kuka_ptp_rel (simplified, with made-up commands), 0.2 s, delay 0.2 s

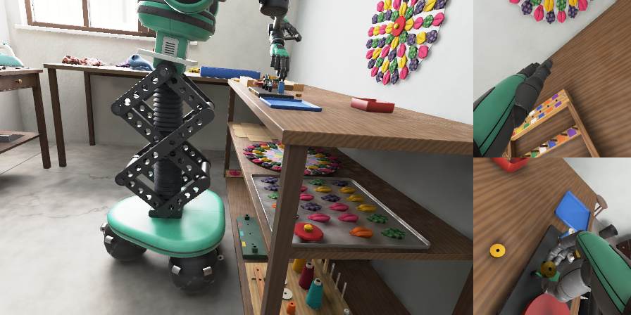R joints 96 -13 -100 68 83 -116 166, 429 87 880, 0 1 -100, 8 -100 -1, 28, tips 13 26 124, 24 67 125, 6 71 126, -10 40 62, -21 39 55. L joints 18 126 -13 116 110 -40 21, 471 392 1053, 0 0 -100, -100 0 0, 29, tips 56 -104 74, 27 -143 97, 5 -153 102, -18 -145 97, -39 -121 88. Torso joints 231. Base. Camera 145 -1160 916, 10 94 -31, 99 -7 9

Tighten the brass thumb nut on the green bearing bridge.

R: PTP_REL {A1 -0.42, A2 6.03, A3 0.65, A4 12.08, A5 -11.17, A6 5.07, A7 -15.85}
R: GRIP(28.5)
R: SET_thumb({thumb_x 1.0, thumb_y 0.3, thumb_z 0.0})
R: SET_index({index_x -0.1, index_y 1.7, index_z 0.2})
R: SET_middle({middle_x 0.0, middle_y -1.1, middle_z 0.0})
R: SET_ring({ring_x 0.2, ring_y -0.1, ring_z 1.6})
R: SET_little({little_x -0.6, little_y -0.5, little_z 1.6})
L: PTP_REL {A1 0.14, A2 -0.10, A3 -0.02, A4 -0.17, A5 0.16, A6 -0.16, A7 -0.25}
L: GRIP(29.7)
SET_torso({t1 -0.9})
